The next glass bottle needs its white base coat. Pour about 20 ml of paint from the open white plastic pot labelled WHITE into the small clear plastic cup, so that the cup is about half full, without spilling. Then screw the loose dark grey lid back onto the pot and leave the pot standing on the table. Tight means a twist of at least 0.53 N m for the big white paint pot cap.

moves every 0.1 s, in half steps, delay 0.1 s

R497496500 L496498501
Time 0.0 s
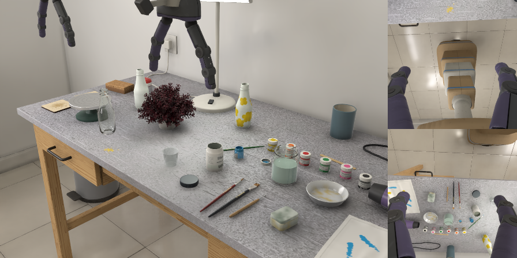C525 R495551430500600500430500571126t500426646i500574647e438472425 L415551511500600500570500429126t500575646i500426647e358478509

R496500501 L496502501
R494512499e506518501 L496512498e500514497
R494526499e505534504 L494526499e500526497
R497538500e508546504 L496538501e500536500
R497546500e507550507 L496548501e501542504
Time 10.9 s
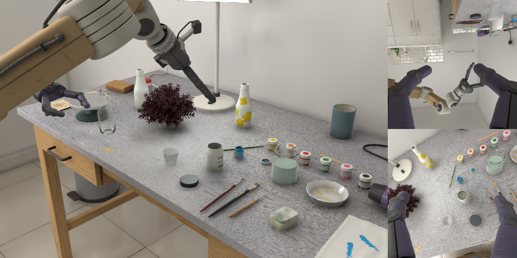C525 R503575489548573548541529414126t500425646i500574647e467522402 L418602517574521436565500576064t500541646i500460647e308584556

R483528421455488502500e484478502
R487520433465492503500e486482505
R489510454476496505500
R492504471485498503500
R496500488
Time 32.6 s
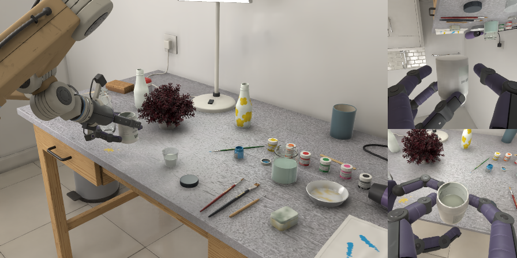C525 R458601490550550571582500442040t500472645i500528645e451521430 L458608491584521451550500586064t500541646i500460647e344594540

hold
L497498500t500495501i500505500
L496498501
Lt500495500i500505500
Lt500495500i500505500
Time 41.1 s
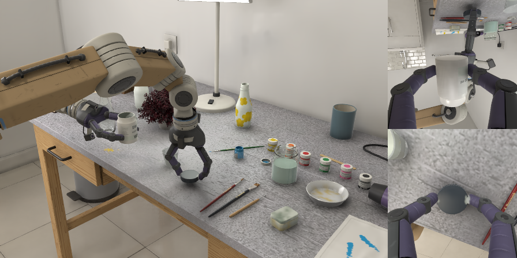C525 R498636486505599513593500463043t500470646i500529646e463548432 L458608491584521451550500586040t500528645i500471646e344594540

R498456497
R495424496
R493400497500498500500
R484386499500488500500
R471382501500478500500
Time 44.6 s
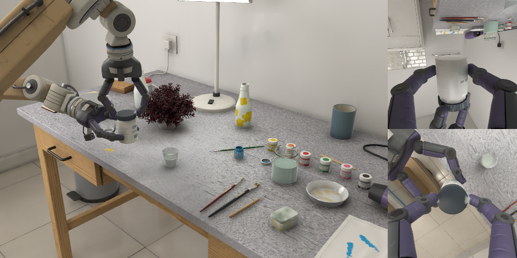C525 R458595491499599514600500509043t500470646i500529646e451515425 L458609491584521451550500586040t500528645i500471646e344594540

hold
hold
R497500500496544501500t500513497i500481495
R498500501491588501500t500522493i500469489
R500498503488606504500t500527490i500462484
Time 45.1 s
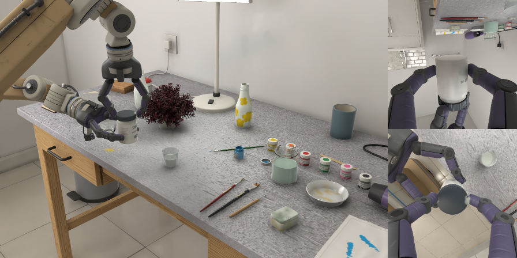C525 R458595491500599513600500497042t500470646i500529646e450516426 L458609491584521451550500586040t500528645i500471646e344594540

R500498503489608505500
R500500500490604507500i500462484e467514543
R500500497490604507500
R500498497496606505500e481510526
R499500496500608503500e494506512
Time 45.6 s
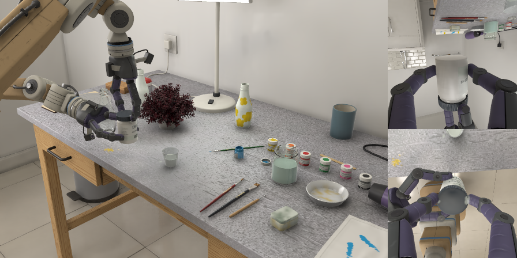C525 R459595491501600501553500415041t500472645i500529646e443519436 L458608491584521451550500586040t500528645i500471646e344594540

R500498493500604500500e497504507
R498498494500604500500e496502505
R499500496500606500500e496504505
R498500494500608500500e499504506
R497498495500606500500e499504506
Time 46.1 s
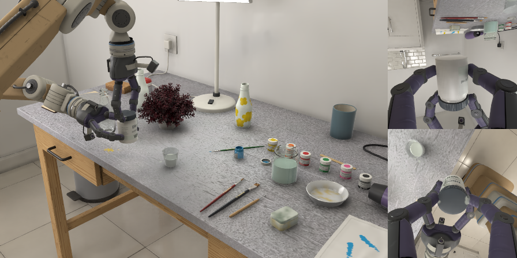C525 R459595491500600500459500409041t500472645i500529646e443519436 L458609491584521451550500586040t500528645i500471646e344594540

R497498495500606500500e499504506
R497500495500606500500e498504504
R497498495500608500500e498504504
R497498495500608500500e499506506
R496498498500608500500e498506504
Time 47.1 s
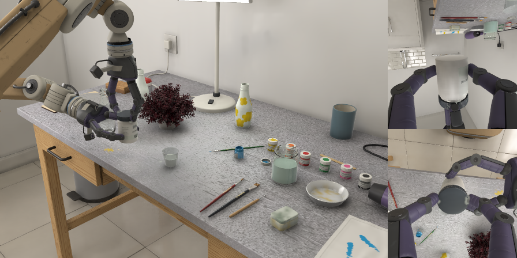C525 R458595490500600499432500573041t500472645i500529646e444519436 L458608491584521451550500586040t500528646i500472646e344594540

R499500498502522499500
hold
hold
R499498498500526500500e496502505
R499498498500554500500
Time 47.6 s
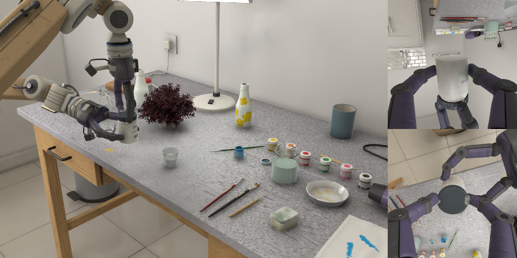C525 R458595490500600500457500590041t500472645i500529646e444519436 L458609491584521450551500586040t500528646i500472646e344594540

R499498498500566500500e496504505
R499498498500562500500
R500498497500540500500 Li500535486
R500498497i500467486
R499498498502504499500t500488506i500521510
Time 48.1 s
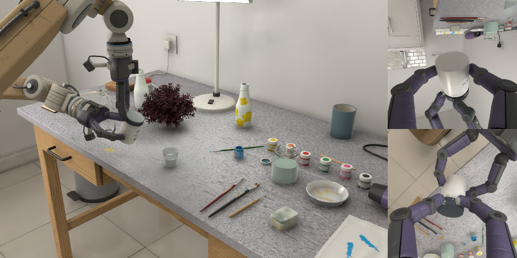C525 R458595490499600500501500600000t500488640i500503637e444519436 L458609491584521451550500586040t500530646i500473645e344594540

Ri500523511
hold
Rt500493502
hold
R498498497t500490500i500508500 Lt500473490i500537484
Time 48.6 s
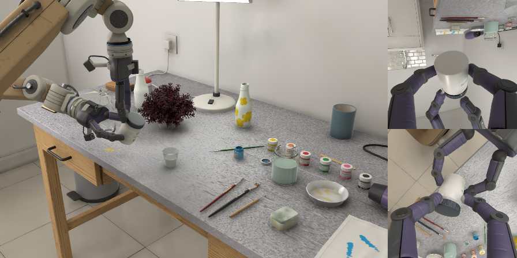C525 R458595490500600500503500600029t500476646i500522646e444520436 L458609491584521451550500586040t500529646i500472646e344594540

Rt500479499i500518500
Rt500478499
Rt500489499
Rt500501500
Rt500506500
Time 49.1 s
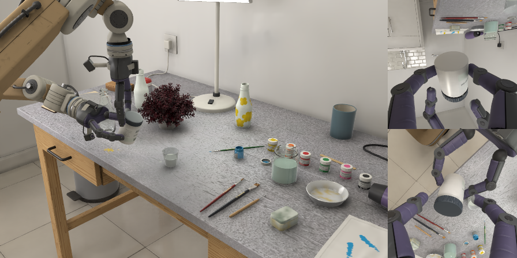C525 R458595490500600500502500600068t500454646i500538647e444519436 L458609491584521451550500586040t500529646i500472646e344594540

hold
R498496497e492496503
R498494497e490492503
R496484498
R496476498500494500500 L498496497499500498500
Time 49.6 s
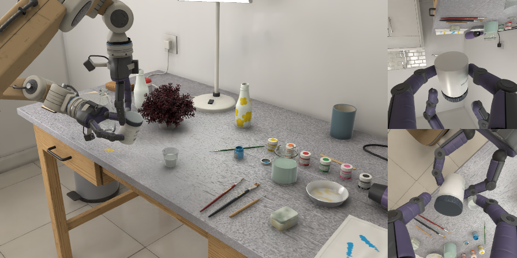C525 R458594490500600500502500600064t500459646i500540647e442518435 L458609491584521451550500586040t500529646i500472646e344594540

R496476498500470500500 L498494497495500493500
R495478496500448500500 L497494495491500484500
R495484496500438500500 L495494496487500478500
R498488497500434500500 L495492496484500474500
R498488497500432500500 L494492495486500473500
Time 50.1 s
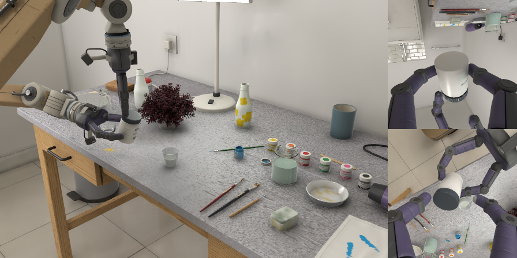C525 R457590490500600500471500596064t500459646i500540647e439514435 L457608491586510450551500586040t500529646i500472646e342599538

R497490495500434500500 L495492493485500472500
R497490495500432500500e496498501 L495492493483500473500
R497490495500432500500e498502501 L495492493483500473500
R498490494500434500500e497500500 L497492495485498472500
R498490494500434500500e496500501 L495492493486498473500
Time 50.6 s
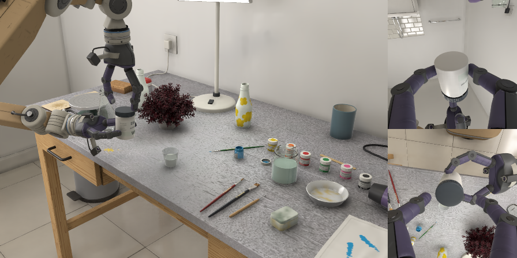C525 R457587490500600500420500560064t500459646i500540647e438512434 L456605490585481450551500586040t500529646i500472646e340608530

R497490492500432500500e498500501 L495492493487500478500
R495494493500436500500 L497494495491500484500
R495506493500448500500 L498496497494500492500
R495514493500464500500e514512500
R498516494500480500500
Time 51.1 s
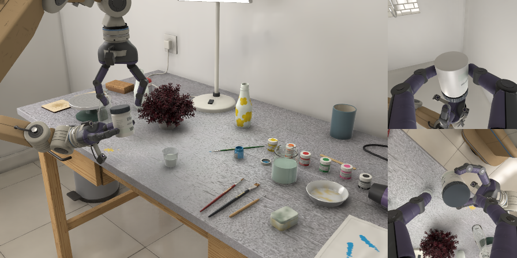C525 R457587489500600500400500506064t500459646i500540647e437510432 L456604489580462453551500586040t500529646i500472646e342612522

R498514497
hold
hold
hold
Rt500501500i500498500 L496494501505500504500
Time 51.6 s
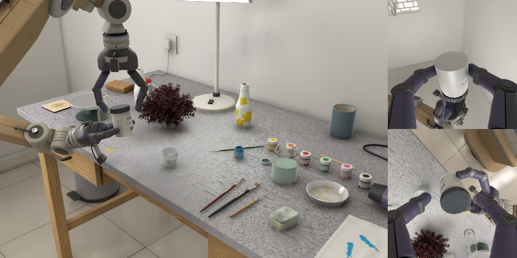C525 R456590488500600500400500497064t500459646i500540647e440512432 L456604489580462453551500586040t500529646i500472646e342612522

R497498500t500506500i500492499 L497492502511500509500
R496498501t500503500i500497500 L495490503515500514500
R494498499t500507499i500491499 L493492505516500516500
R494498499t500499500i500502500 L494492502515500514500
L496492501513500511500
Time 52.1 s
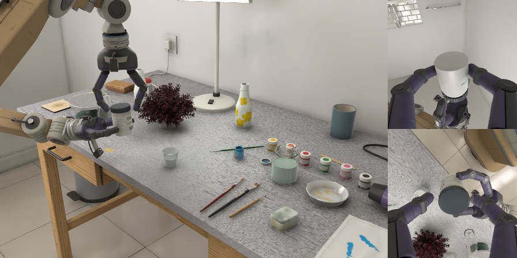C525 R456590489500600500400500497055t500464646i500535646e439512433 L455603490583474451550497586040t500529646i500472646e340609529

Ri500504501 L497492500507500507500
hold
hold
hold
R499498498502500499500t500505500i500495500
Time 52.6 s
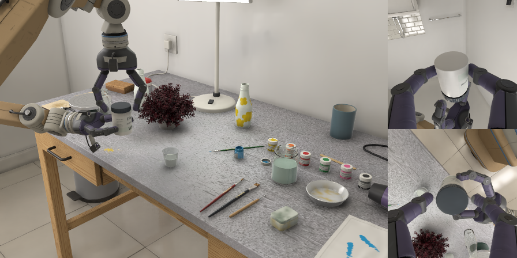C525 R456590489500600500400500497058t500462646i500537647e439512433 L455603490584481449551494586040t500529646i500472646e339607532

hold
Rt500505500i500495500
Rt500505500i500495500
Rt500505500i500495500
Rt500505500i500494500
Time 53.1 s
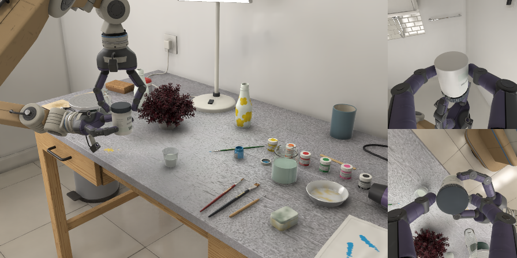C525 R456590489500600500400500497047t500468646i500532647e440512432 L455603490584481449551494586040t500529646i500472646e339607532

Rt500504499i500493498
Rt500514496i500478493
Rt500523492i500465486
R498496497500512500500t500526491i500462484 L497498500
R498496497500542500500t500527490i500462484
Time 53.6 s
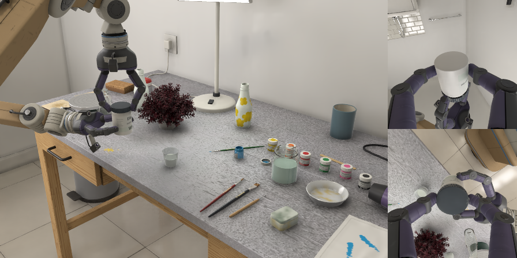C525 R456590489500600500400500497041t500471646i500529646e440512432 L455603490584481449551494586040t500529646i500472646e339607532

R499496498500554500500
R499496498500534500500 Li500536486
hold
hold
hold
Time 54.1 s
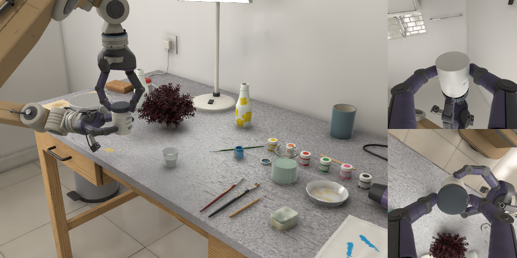C525 R456590489500600500403500524041t500472645i500529646e440513433 L455603490583481448552494585040t500530646i500473645e339607533

hold
hold
hold
hold
R498496497500526500500
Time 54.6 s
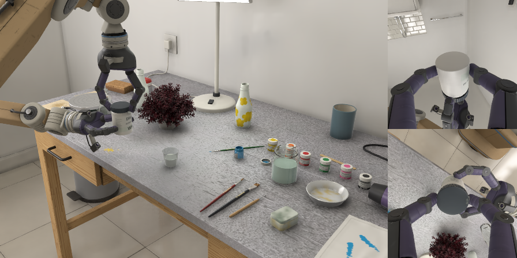C525 R456590489500600500403500524041t500472645i500529646e440513433 L455603490583481448552494585040t500530646i500473645e339606533

R498496497500546500500
R499496496500536500500 Lt500471489i500534488
hold
hold
hold
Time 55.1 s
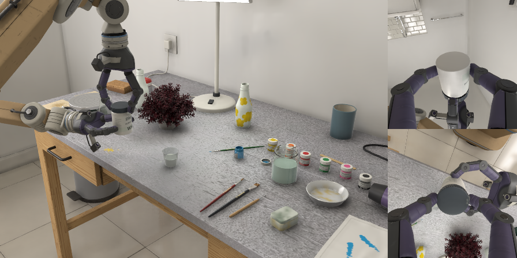C525 R456590489500600500410500543041t500472645i500529646e441514434 L455603490583481447552494585040t500530646i500473645e339606533

R499496496500520497500 Lt500470488
R499496496500532497500
R500496497500526500500
R502496496
hold
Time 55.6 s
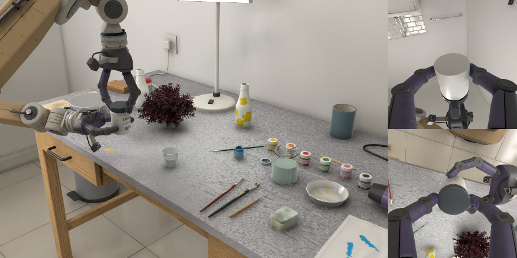C525 R455590489499600501417499555041t500472645i500530646e442515434 L455603490583481448552495585039t500528646i500473645e339606532

hold
Lt500479492i500527491
L496498501t500493498i500510498
Lt500501500i500499500
Lt500503500i500497500
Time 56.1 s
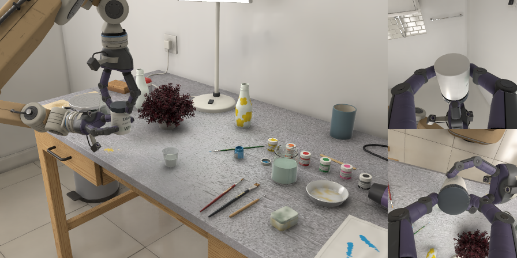C525 R455590489499600501417499555041t500472645i500530646e442515434 L455602490583481448552495585040t500529646i500473646e339606532

Lt500504500i500495500
Lt500507499i500492500
hold
Lt500503500i500496501
hold
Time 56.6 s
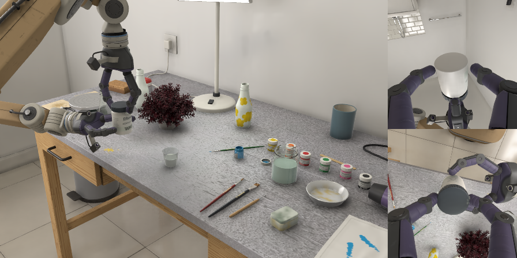C525 R456590489500600500418500557040t500472645i500529646e442515434 L455603490584481449551494586056t500537646i500465646e338607532

hold
R498496497500498500500
R498496497499486498500 L498492497
R498498497499474498500 L498488497498500501500
R498498497502464499500 L499486498
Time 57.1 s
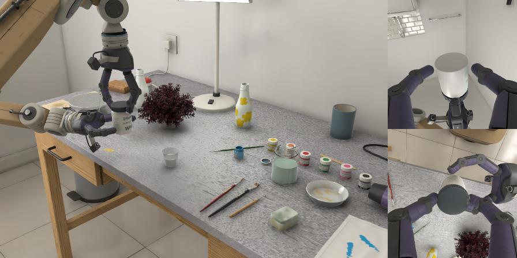C525 R456589489500600500415500553040t500472645i500529646e441515434 L455602490584481449551494586057t500537646i500463647e338607532

R497498500502456499500 L499484498496498501500
R498498497500452500500 L499480498496498501500
R498498497499452498500 L496480498497500502500
R498496497500458500500 L497484500497500502500
R498496497500468500500 L499488498
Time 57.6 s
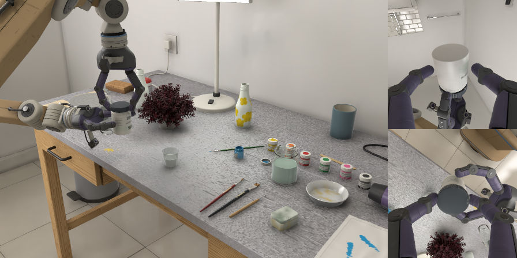C525 R456590489501600500401501516040t500472645i500529646e440513433 L454598490585481450550498587057t500537646i500463647e338607533

R499498498502482499500 L499492498
hold
hold
hold
hold
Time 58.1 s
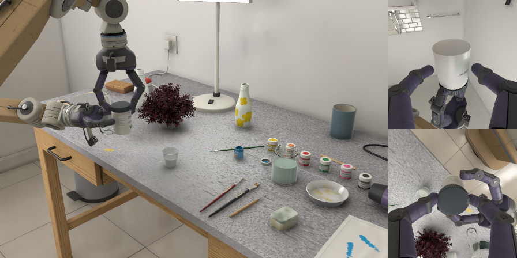C525 R456590489501600501400501500040t500472645i500529646e440512432 L454597490585481451550499587057t500537646i500463647e338606533

Lt500495500i500505500
hold
Lt500495500i500505500
Lt500495500i500505500
Lt500495500i500505500
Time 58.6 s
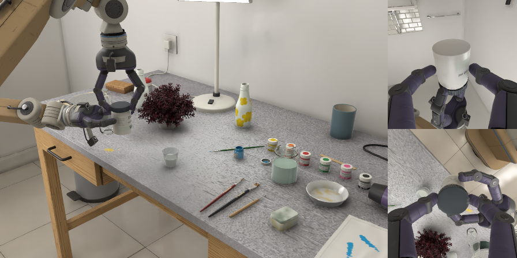C525 R456590489501600501400501501040t500472645i500529646e440512432 L454597490585481451550499587048t500532646i500468647e338606533

Lt500494500i500505500
Lt500495499i500507499
Lt500485495i500522493
Lt500476491i500535486
Lt500473490i500538483
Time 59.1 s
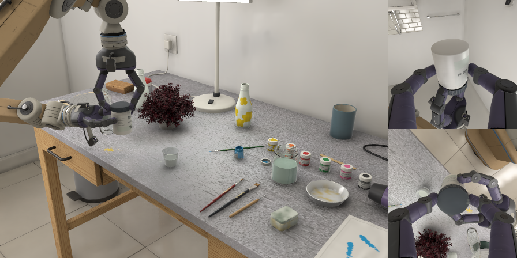C525 R456590489501600501400501501040t500472645i500529646e440512432 L454597490585481451550499587042t500529646i500471647e338606533

Lt500473490i500539483
hold
hold
hold
R498496497498516501500
